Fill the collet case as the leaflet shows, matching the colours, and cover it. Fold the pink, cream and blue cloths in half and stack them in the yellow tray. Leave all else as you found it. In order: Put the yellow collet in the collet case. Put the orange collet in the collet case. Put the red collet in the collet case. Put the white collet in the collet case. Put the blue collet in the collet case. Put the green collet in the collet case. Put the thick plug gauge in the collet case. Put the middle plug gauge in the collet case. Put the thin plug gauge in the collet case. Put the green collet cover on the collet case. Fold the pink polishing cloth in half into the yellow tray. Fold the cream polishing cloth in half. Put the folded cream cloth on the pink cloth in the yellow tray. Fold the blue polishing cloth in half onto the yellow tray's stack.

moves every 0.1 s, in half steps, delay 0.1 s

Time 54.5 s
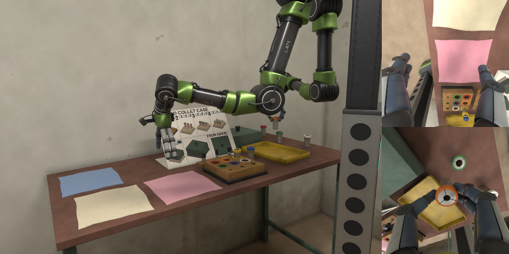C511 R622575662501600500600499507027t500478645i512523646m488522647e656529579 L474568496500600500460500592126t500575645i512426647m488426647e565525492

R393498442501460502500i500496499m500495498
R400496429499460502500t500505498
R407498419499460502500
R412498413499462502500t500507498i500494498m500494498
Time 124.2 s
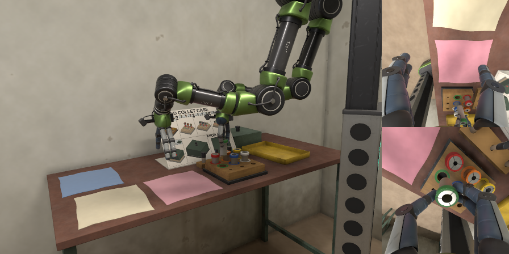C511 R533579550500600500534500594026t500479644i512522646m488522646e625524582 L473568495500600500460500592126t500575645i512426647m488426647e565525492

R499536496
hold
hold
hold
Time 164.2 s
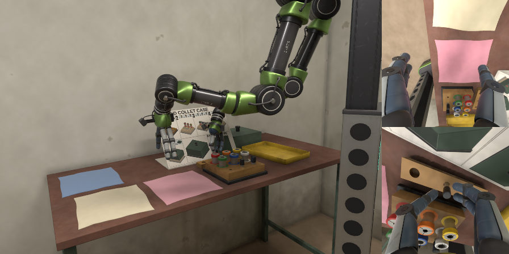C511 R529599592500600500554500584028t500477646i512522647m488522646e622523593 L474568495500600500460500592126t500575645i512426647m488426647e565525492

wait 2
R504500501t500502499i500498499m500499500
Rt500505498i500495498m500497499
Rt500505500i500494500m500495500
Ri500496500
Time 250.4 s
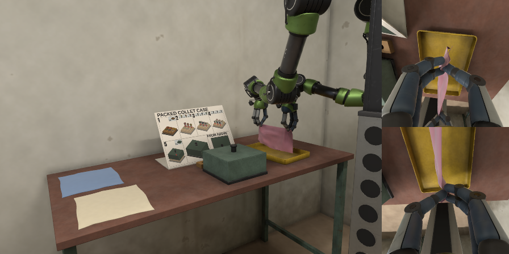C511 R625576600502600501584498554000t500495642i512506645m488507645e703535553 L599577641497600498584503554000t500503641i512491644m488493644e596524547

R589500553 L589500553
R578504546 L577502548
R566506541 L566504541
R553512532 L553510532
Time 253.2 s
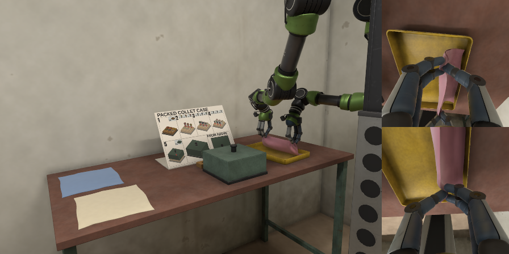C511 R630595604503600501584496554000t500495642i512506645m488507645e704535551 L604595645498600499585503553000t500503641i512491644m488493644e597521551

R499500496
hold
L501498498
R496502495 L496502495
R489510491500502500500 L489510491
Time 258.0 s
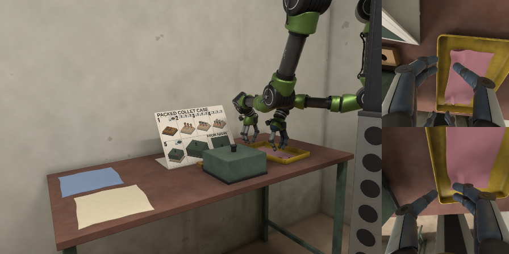C511 R606596588503600501585497553028t500477645i512522647m488522647e697536559 L580596629497600499585503553029t500524646i512478647m488478647e590528538

hold
hold
hold
R501480498t500498500i500502500m500502500 L501480498t500502500i500498500m500498500
R502460499t500496500i500504500m500505500 L501460498t500504500i500496500m500497500
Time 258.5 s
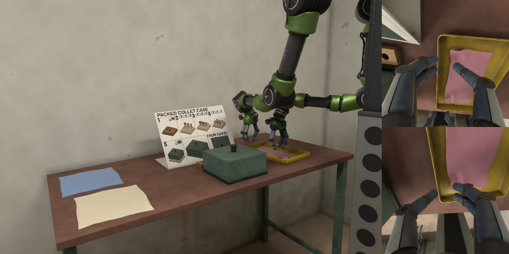C511 R606595588503600501585497553028t500477645i512522647m488522647e697536559 L580595629497600499585503553029t500524646i512478647m488478647e590528538

R504432499t500494500i500506500m500506500 L502432499t500505500i500494500m500495500
R504414501t500496500i500504500m500504500 L504414499t500503500i500497500m500497500
R509402502500498500500t500493500i500507500m500507500 L507402502500498500500t500507500i500493500m500493500
R514400504501496502500t500496500i500504500m500504500 L509400503499496498500t500503500i500497500m500497500
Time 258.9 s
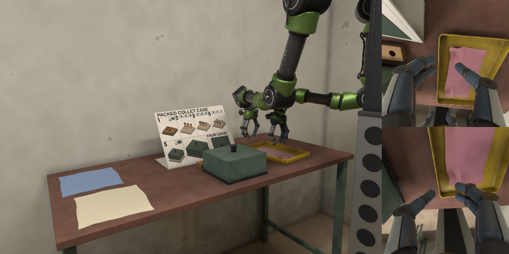C511 R606587588503600501585497553038t500472645i512527647m488527647e697536559 L580587629497600499585503553037t500528646i512473647m488474647e591528537

R514416506t500494500i500506500m500506500 L510414505t500506500i500493500m500493500
R514438504 L509434503
R509462503 L507462502
L504480501
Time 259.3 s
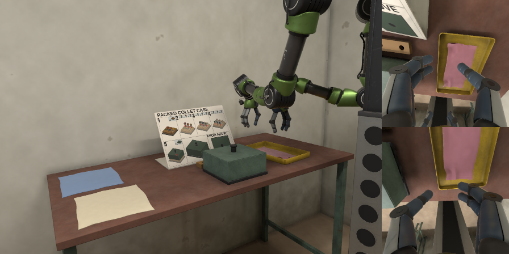C511 R608573589502600502584498555050t500466645i512533647m488533647e697536559 L581573630498600499584502555049t500534646i512467647m488468647e591528538

hold
hold
hold
hold
B500504500
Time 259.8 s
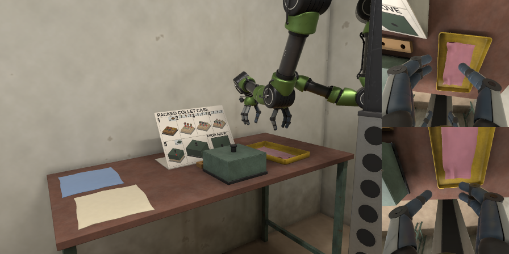C511 R609570589502600502584498555052t500465645i512534647m488534647e697536560 L582570630498600499584502555052t500535646i512466647m488466647e591527539

B499510499
B498517499
B498525498
B498532498
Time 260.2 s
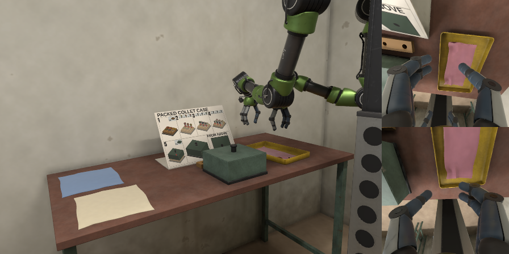C511 R607570588502600501584498555052t500465645i512534647m488534647e694536557 L580570629498600498584503554052t500535646i512466647m488466647e588527537

B497538498
B496544498
B496550497
B495555496
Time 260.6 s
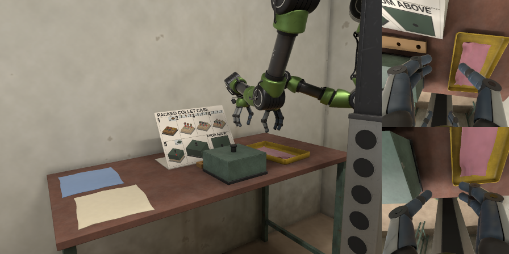C511 R594570578502600501584498554052t500465645i512534647m488534647e681536547 L567570619498600499584502554052t500535646i512466647m488466647e575527527

B495559496
B495562496
B495565496
B494568496
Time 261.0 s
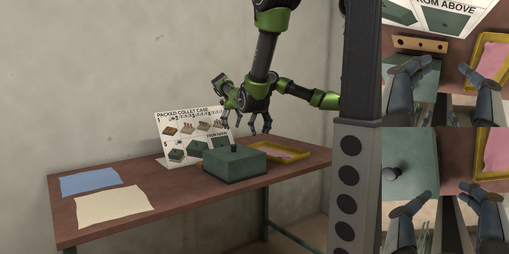C511 R575570563502600501585498553052t500465645i512534647m488534647e662536531 L549570605498600499585502553052t500535646i512466647m488466647e556527513

B494569495
B494570495
B494570496
B494569496
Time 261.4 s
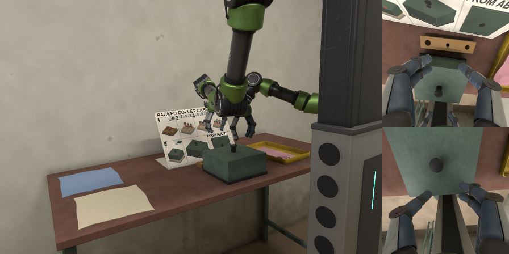C511 R552570546502600501585497552052t500465645i512534647m488534647e639536513 L526570588498600499586502552052t500535646i512466647m488466647e532527496

B494567496
B495565496
B495562496
B495558496
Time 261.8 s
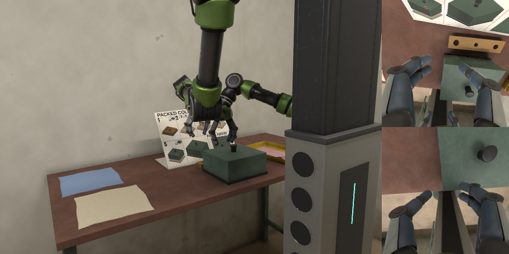C511 R529570529502600502586497551052t500465645i512534647m488534647e615536496 L504570571498600499586502551052t500535646i512466647m488466647e509527480

B495553496
B496548497
B497542497
B497536498
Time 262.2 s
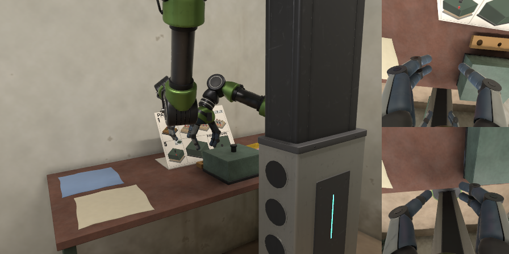C511 R510570516502600502587497550052t500465645i512534647m488534647e597536482 L486570558498600499587502550052t500535646i512466647m488466647e490527467

B497530498
B498523499
B499515499
B499508499
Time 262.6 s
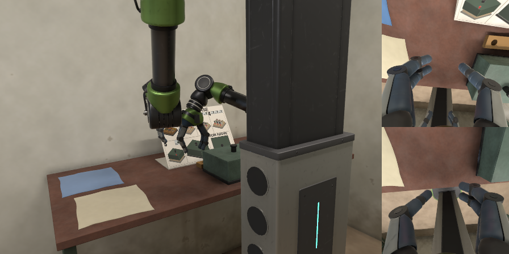C511 R500570509502600502587497549052t500465645i512534647m488534647e586536474 L475570551499600499587502549052t500535646i512466647m488466647e479527460

B499505499
B500509499
B499519499
B499530497
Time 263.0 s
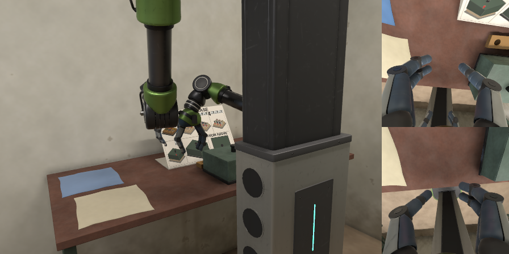C511 R498570508502600501587498549052t500465645i512534647m488534647e583536472 L474570550498600499587502549052t500535646i512466647m488466647e476527458

B498540496
B498548495
B497554495
B497559494
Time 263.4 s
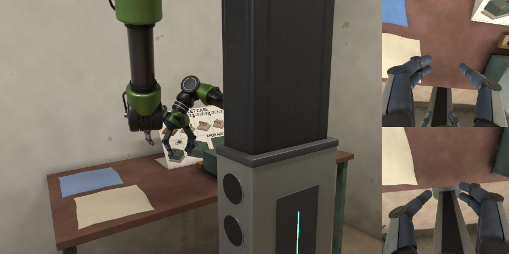C511 R485570499502600501588498548052t500465645i512534647m488534647e570536463 L461570542498600499588502548052t500535646i512466647m488466647e463527450

B497563494
B497564494
B497564494
B498563494
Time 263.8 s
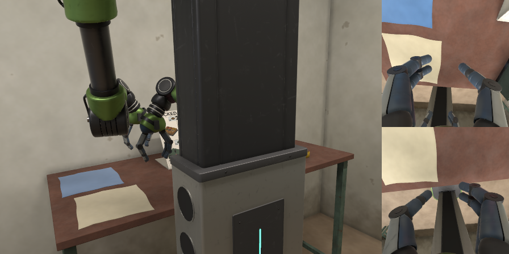C511 R464570486502600501588498547052t500465645i512534647m488534647e548536448 L441570529498600499588502547052t500535646i512466647m488466647e441527438

B498560494
B498555494
B498548495
B498540496
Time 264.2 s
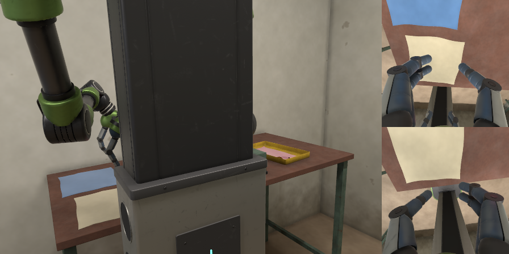C511 R442570474502600501589497545052t500465645i512534647m488534647e527536435 L420570517498600499589502545052t500535646i512466647m488466647e419527426

B498531497
B499521498
B500511499
hold
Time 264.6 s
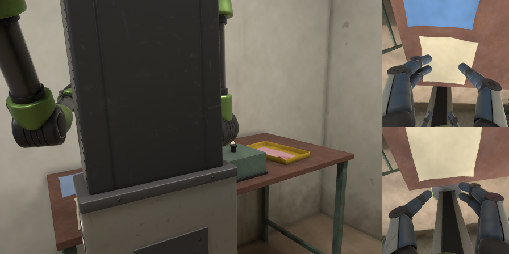C511 R431570467502600501590497544052t500465645i512534647m488534647e515536427 L409570511498600499590502544052t500535646i512466647m488466647e407527420

hold
hold
hold
hold
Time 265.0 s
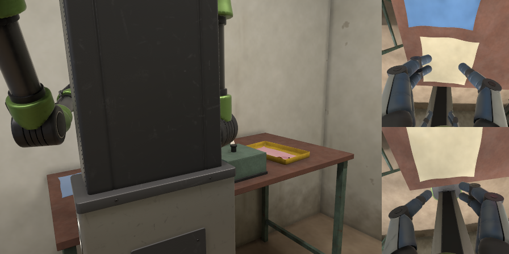C511 R431570468502600501590498544052t500465645i512534647m488534647e514536427 L409570512498600499590502544052t500535646i512466647m488466647e406527419

hold
hold
hold
hold
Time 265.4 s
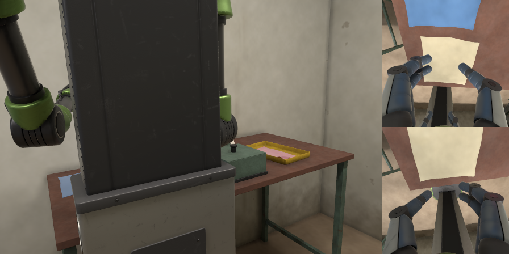C511 R430570467502600501590497544052t500465645i512534647m488534647e514536427 L408570511498600499590502544052t500535646i512466647m488466647e406527419

R504518499 L504518501
R504542501 L504542501
R505572503 L507572502
R506592505500502500500 L508592506
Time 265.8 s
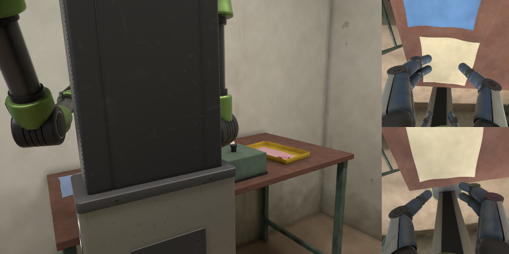C511 R431573467502600501590497544052t500465645i512534647m488534647e515536426 L409573511498600499590502544052t500535646i512466647m488466647e407527419

R507606504 L510606507500502500500
R508612506 L510610507
R508614506 L510612507
R508610506501502502500 L510610505502502501500
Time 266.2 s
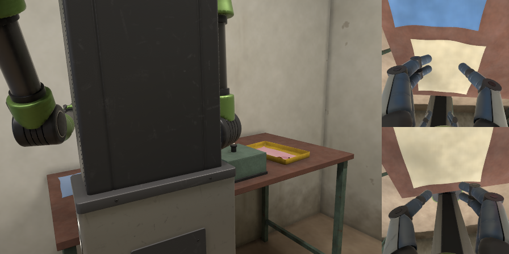C511 R431589468503600501590497543052t500465645i512534647m488534647e516536425 L410589513498600498590502543052t500535646i512466647m488466647e407527421

R507592504 L508592506
R505570503 L507570502
R504550499 L504548501
R501536498 L502534499
